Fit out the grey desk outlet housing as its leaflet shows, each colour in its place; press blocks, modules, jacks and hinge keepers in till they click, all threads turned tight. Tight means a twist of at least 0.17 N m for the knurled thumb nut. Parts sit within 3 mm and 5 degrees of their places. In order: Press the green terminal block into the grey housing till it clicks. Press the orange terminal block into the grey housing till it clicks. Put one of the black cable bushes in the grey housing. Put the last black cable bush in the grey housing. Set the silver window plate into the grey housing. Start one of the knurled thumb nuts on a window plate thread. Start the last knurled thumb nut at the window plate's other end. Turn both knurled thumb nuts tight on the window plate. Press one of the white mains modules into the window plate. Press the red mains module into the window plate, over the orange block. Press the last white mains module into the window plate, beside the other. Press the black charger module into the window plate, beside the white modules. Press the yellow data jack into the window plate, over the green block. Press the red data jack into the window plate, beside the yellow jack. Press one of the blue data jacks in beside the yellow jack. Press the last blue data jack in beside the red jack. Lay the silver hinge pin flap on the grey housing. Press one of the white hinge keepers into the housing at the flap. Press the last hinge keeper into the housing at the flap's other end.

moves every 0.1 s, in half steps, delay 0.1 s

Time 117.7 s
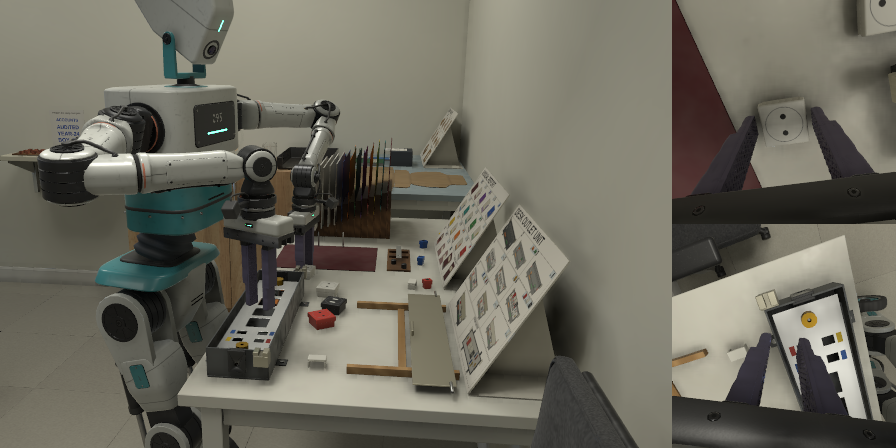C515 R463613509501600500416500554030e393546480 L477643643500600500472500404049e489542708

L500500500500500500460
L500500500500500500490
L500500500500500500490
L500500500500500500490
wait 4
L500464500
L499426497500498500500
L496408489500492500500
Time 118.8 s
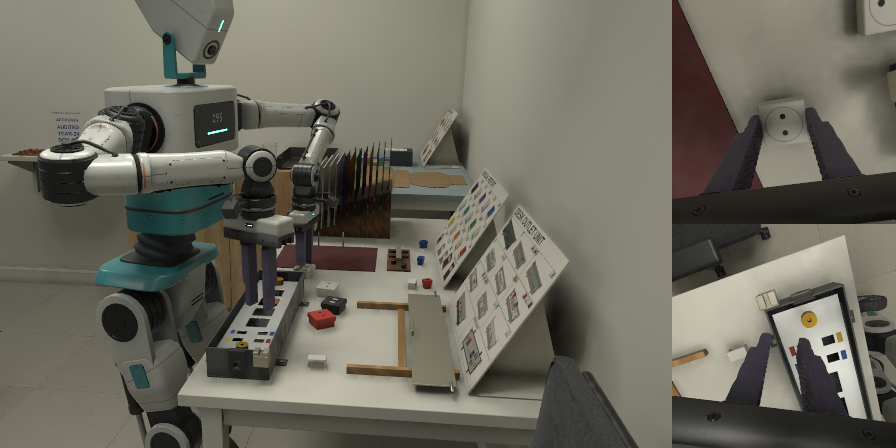C515 R463613509501600500416500554030e393546480 L477640643500600500472500404049e489540709

L492410476500482500500
L487432449500464500500
L481458424499446502500e535476422
L478478412497438501500
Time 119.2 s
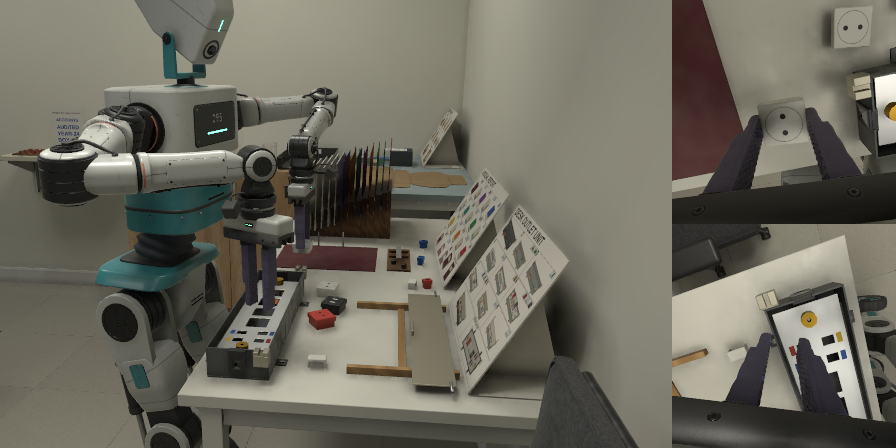C515 R463613509501600500416500554030e393546480 L476622637501600499487499401049e490532707

L477492409496436498500
L476500411496436498500
L478500412496436500500
L478500412495436502500
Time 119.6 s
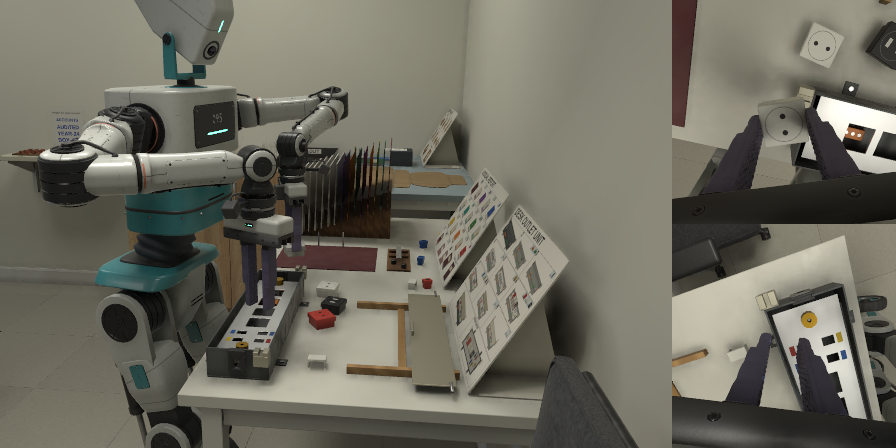C515 R463613509501600500416500554030e393546480 L471619617502600499535498406049e497531685

L478500412496436500500e502506408
L478500412496436500500
L479498410496436500500
L478502412496436500500
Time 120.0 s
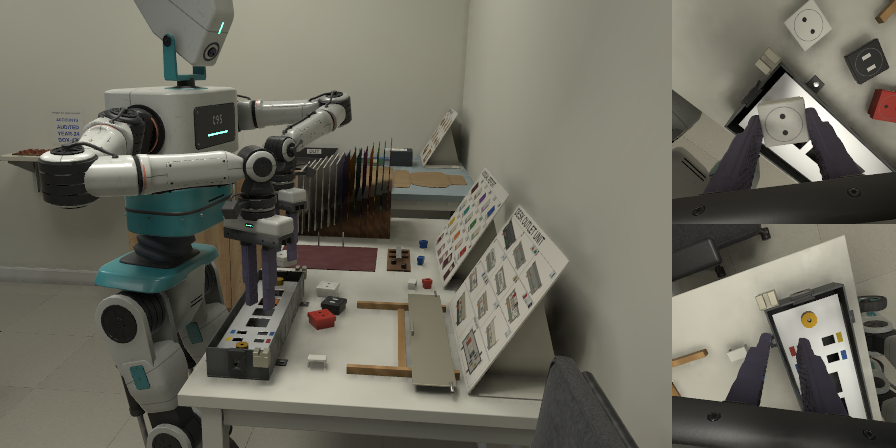C515 R463613509501600500416500554030e393547480 L466619598503600497575496434049e498533664

L477510414494436499500
L480528422493442501500
L484544432495452502500
L489550457497470501500
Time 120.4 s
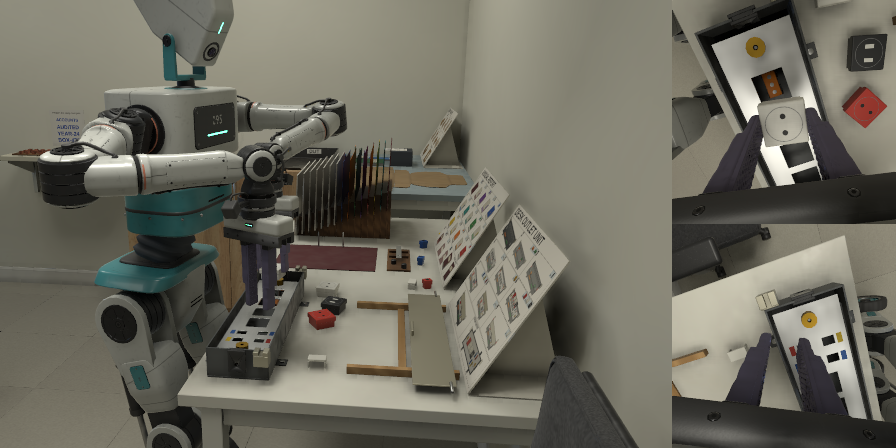C515 R463613509501600500416500554030e393546480 L461622579504600496597495475049e494538646

L497544483498486499500e490522480
L500526496e496508494
hold
hold
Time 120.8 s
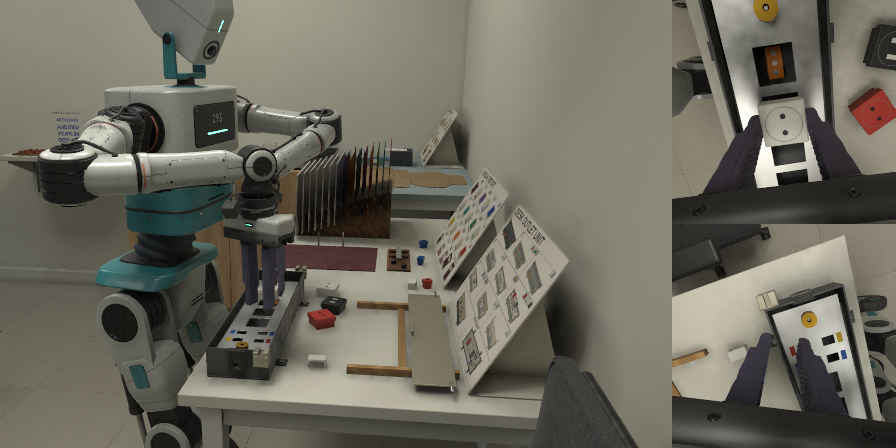C515 R463613509501600500416500554030e393546480 L460631573504600495599495490049e491543639

hold
L502506501
L502512501
L500514500
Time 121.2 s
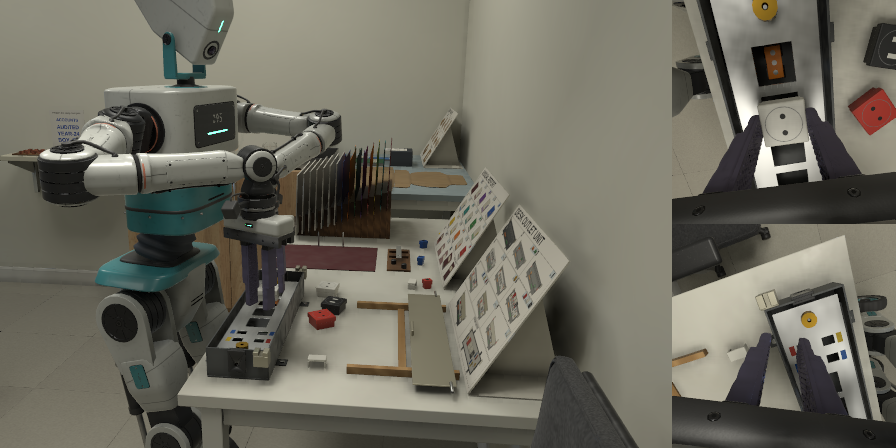C515 R463613509501600500416500554030e393546480 L460631573504600495599495490049e491543640

L498510499
L496506505
L493504510499502502500
L493506510505502504500
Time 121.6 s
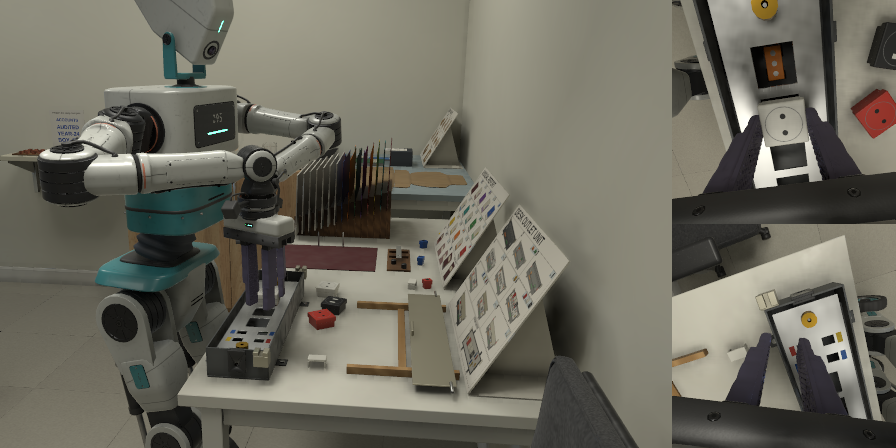C515 R463613509501600500416500554030e393546480 L459634573504600495599495490049e491545640

L496506505508500506500
L497506501508500506500
L501506498506500505500
L501504498
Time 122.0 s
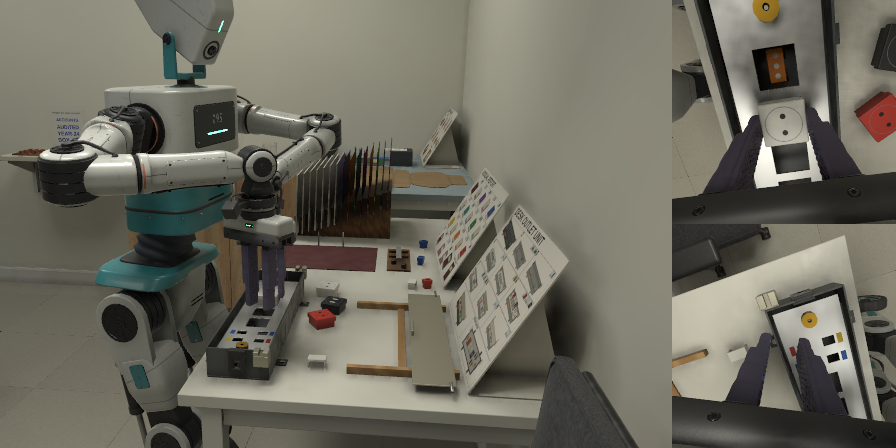C515 R463613509501600500416500554030e393546480 L460634573501600498599498489049e491546639

hold
hold
L500514500
L500528500
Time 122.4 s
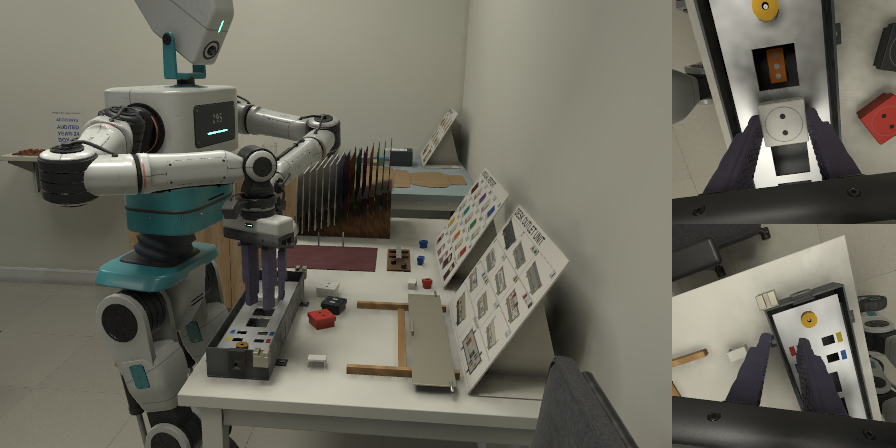C515 R463613509501600500416500554030e393546480 L460635573500600500599500489049e490547639

L500528500
L500528500
L500530500
hold
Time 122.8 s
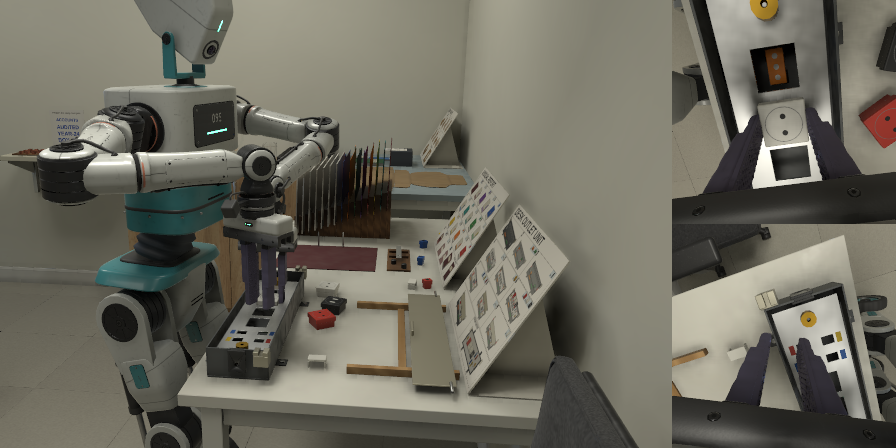C515 R463613510501600500416501554030e393546480 L460637573500600500599500489049e490548638

hold
hold
L500512500
L500498500
L500494500
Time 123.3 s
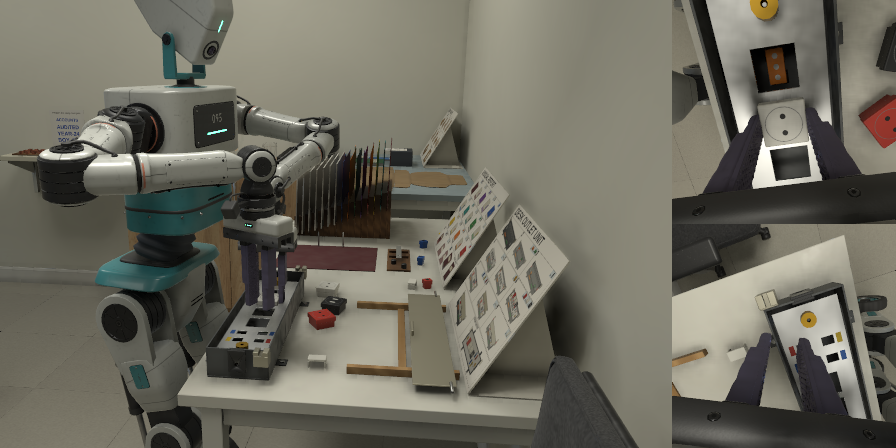C515 R463613509501600500416500554030e393546480 L460637573500600500599500489049e490548638

hold
hold
hold
L500494500500500500511
hold
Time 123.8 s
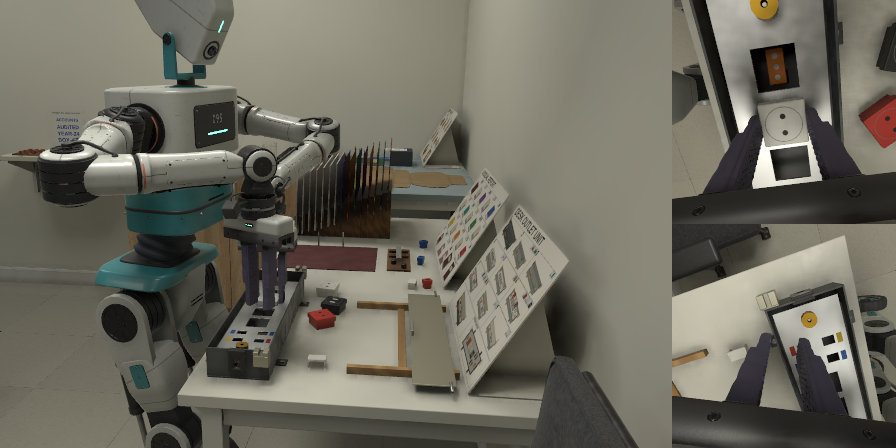C515 R463613509501600500416500554030e393546480 L460637573500600500599500489049e490548638

hold
hold
hold
hold
hold
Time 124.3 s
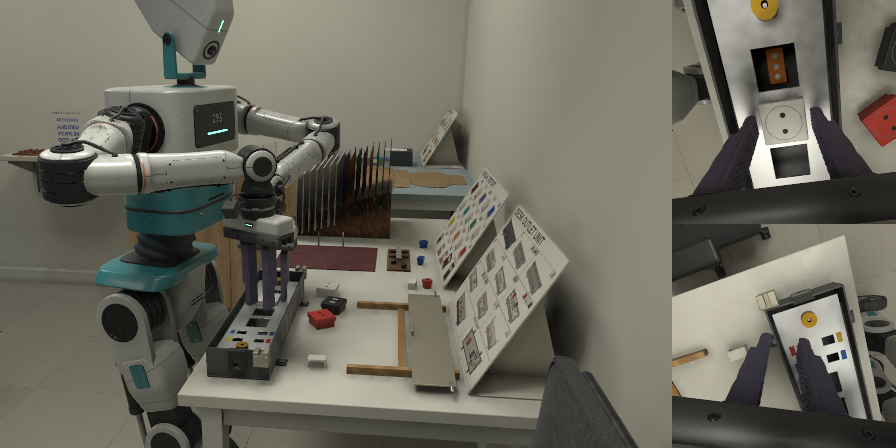C515 R463613509501600500416500554030e393546480 L460636573500600500599500489060e490548639

R477500474 L500476500
R457500446 L508450497500496500500e506466505
R447500435 L537444487500480500500
R447500435 L571454476500462500503
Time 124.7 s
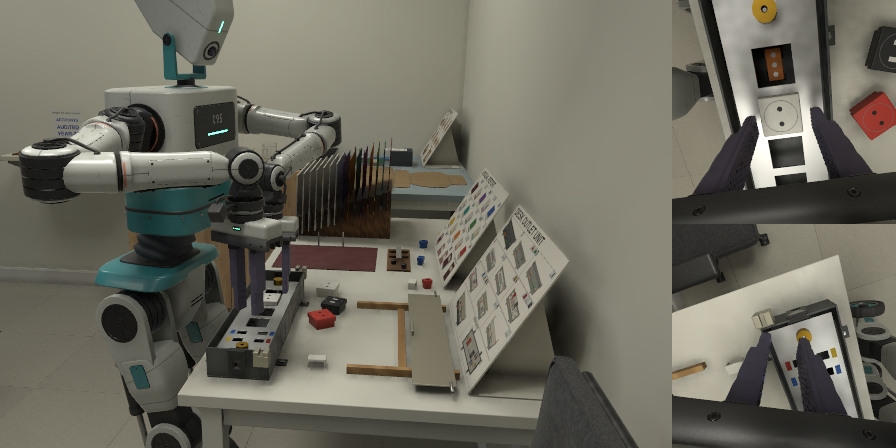C515 R455613500501600500416500554030e382544479 L463628572500600499600500496060e491543639

R457500446 L594476470502452501500
R469500463 L598498467500448500500
R484500479 L590522470500452500500e492518485
L578542475500460500500e488524479
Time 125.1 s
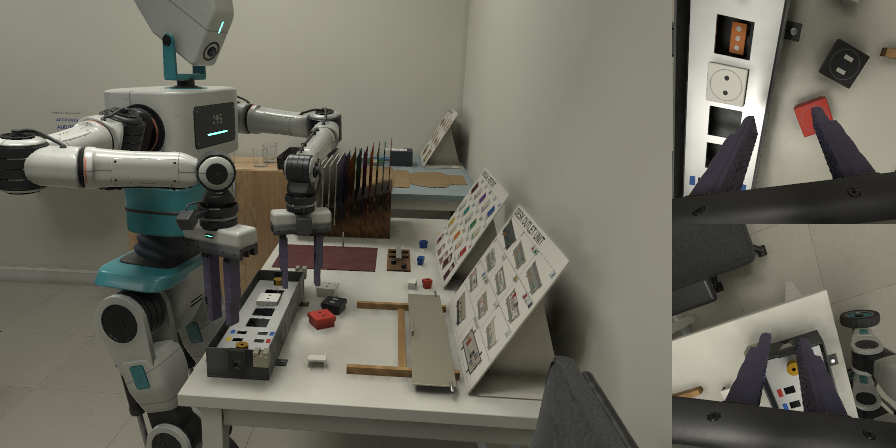C515 R448613491501600500416500554030e374541480 L481625566500600500596500529063e491543639

L548552483499476497500
L521548492499490497500
L505530498
hold
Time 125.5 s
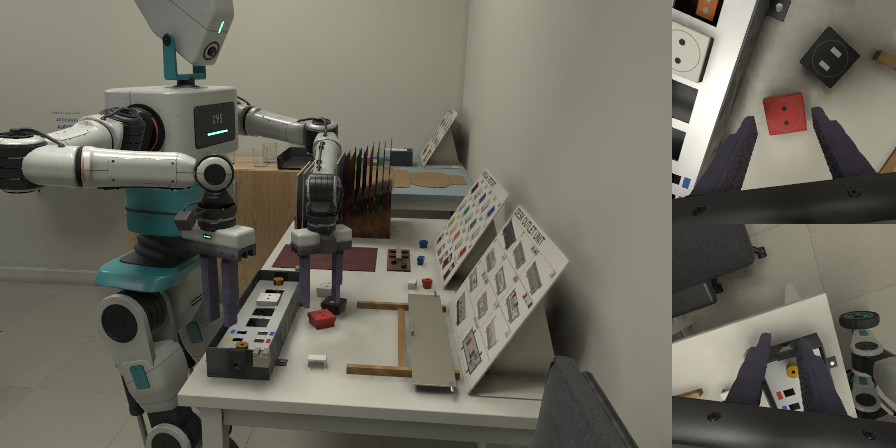C515 R448613491501600500416500554030e373541480 L490635563500600501590500543063e489549635

hold
hold
L501518498
L502532496498498499500
